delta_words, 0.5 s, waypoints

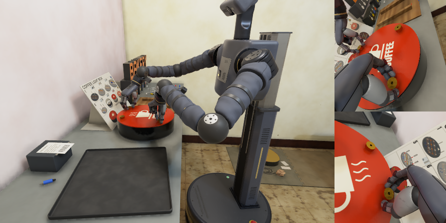R -225 404 1088, -1 100 1, -80 0 -59, 28, tips 16 25 124, 24 66 125, 6 69 125, -10 41 56, -22 42 51. L -36 402 900, 0 100 1, 37 1 -93, 26, tips 14 -25 124, 23 -67 125, 6 -67 125, -10 -41 57, -22 -41 51. Base. Camera 504, 0 37 93, 100 0 0

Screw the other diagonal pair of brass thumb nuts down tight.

R right 1 up 1 near 1 tipnear 1 ccw 52 open 1t499500501i500502500m500500500r500499506l501498505 L near 2 ccw 49 open 2t500501500i500498500m500499500r500501505l501502505 B500500500
